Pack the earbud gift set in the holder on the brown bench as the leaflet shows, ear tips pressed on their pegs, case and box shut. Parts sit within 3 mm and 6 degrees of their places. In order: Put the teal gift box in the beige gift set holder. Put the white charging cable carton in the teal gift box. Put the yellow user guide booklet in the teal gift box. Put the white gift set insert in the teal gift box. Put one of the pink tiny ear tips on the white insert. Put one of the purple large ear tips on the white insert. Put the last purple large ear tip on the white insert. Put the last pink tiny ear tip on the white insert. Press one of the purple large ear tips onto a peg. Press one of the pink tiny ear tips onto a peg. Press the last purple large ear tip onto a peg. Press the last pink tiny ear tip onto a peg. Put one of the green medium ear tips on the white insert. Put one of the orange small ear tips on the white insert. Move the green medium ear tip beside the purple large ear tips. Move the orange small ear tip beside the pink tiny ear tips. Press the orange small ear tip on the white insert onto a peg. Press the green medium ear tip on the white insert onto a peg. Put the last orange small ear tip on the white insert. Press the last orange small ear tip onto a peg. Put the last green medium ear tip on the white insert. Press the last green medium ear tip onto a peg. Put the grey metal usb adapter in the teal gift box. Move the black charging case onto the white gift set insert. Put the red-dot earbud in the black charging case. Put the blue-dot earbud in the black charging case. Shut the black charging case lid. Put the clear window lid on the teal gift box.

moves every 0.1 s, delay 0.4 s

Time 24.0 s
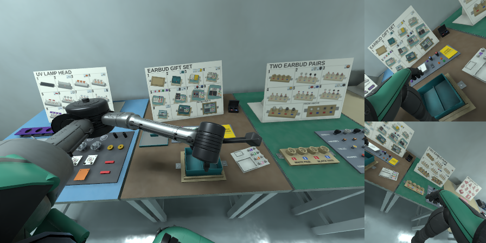C543 R621552241500600500517500599096t515488623i521606624m504606625r487607622l472604602e598543146 L514596310501600502503502400096t515519619i521387620m504387622r487387618l472391599e434555312

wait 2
R500501500e498494499 L500499500
R500505500e493487495
R500511501e489485492 L499499500e502507504
R500515501500500500500e487489493 Le503510506
R500517501e487495496 Le504514508
R500517500e488500498 Le506511509
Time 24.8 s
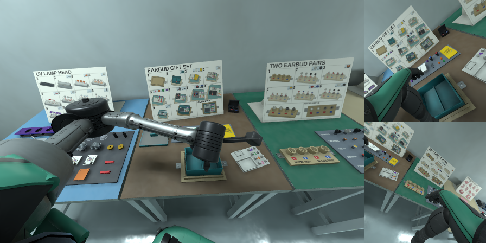C544 R621552240500600500517500599096t515488623i521606624m504606625r487607622l472604602e598542145 L514596310501600502503502400096t515519619i521387620m504387622r487387618l472391599e434554312

R500516500e489503499 Le505503510
R500514499e490503500 L500499500e504497510
R499510499e491502500 L500501500e503497507
R499504499e493499499 Le501499504
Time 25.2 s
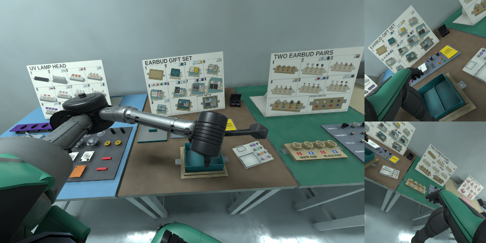C545 R620551238500600500517500599096t515488623i521606624m504606625r487607622l472604602e592530140 L513588307502600502504502400096t515519619i521387620m504387622r487387618l472391599e434551311

R500500499e496497499 L500499500
hold
hold
hold
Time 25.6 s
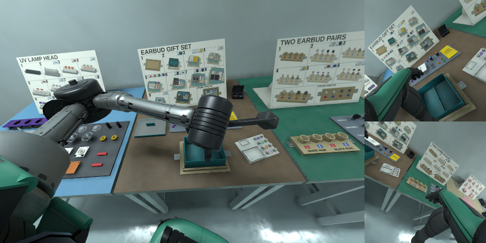C547 R618549235500600500516500599096t515488623i521606624m504606625r487607622l472604602e586523136 L512581303502600502504502400096t515519619i521387620m504387622r487387618l472391599e435544312

Ll499497498
hold
Lt500498502i501502502m500501501r500511502l499498499
Lt500496503i502505503m501503502r500538499l502524509
Lt500494504i503506504m502505503r501565474l505559501
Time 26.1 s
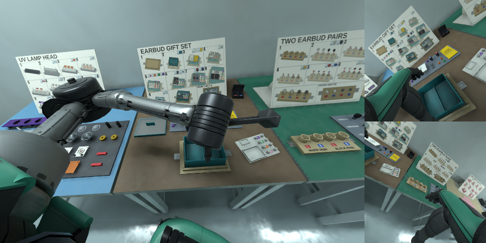C547 R618549235500600500517500599096t515488623i521606624m504606625r487607622l472604602e586523136 L512581303502600502504502400096t515519619i521387620m504387622r487387618l472391599e435544312

Li502505502m502505502r502557452l507567471
Lr501530457l505542456
Lt500498501r501507478l502512467
Lr500499493l500500485
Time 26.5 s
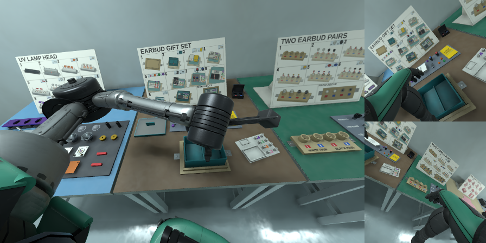C547 R618549235500600500517500599096t515488623i521606624m504606625r487607622l472604602e586523136 L512581303502600502504502400096t515517621i522390622m505389623r488416619l473406606e435544312

Lt500496502i500498500m500502501r500500495
L500500501500502500500t500490502i500504500m500508501r501500496l500500497
L499500502500505500500t500489501i500510500m500513500e492493499
L499500504500509500500t500488500i500512500m500511500e486486498
